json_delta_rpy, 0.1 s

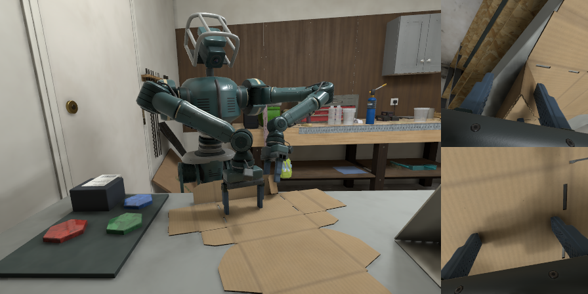R 499 -45 15, 0 0 -100, -2 -100 0, 100. L 403 109 49, 32 -30 -90, 95 8 31, 59. Base. Camera 1067 -289 331, -93 29 -20, 31 95 -4

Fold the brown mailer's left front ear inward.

{"left": {"position": {"x": 1.6, "y": -7.8, "z": -0.6}, "rotation": {"roll": 0.0, "pitch": 3.1, "yaw": -0.8}, "grip": 0.29}}
